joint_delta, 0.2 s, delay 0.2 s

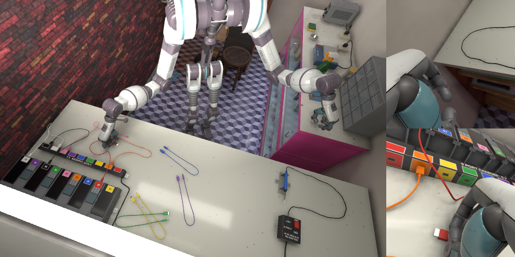R joints 5 12 49 107 11 -77 9, 406 -705 1, 8 6 -99, 61 -80 0, 0, tips 25 55 128, 27 70 134, 9 54 88. L joints 24 31 10 113 21 -97 18, 621 482 202, 0 1 -100, -94 -34 -1, 2, tips 24 -42 133, 27 -75 135, 9 -54 93. Torso joints 567. Base. Camera 1010 -382 1102, -48 15 -86, 22 97 5

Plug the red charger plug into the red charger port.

R502505501514501480503500t501505500i501491496m500500493 L500500501500500500500501t500500500i499500499m500500501 B500500500
